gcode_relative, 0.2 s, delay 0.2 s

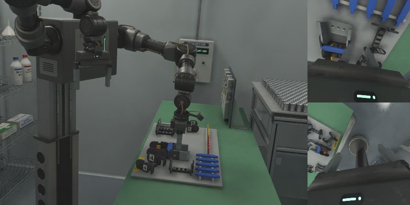R 390 -260 408, 1 0 -100, -33 -94 0, 110. L 548 132 105, 0 0 -100, 45 -89 0, 40. Base. Camera 1267 -1162 687, -54 80 -26, 82 57 6

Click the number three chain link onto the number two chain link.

T2 G91 G1 X14.3 Y-16.6 Z-11.9
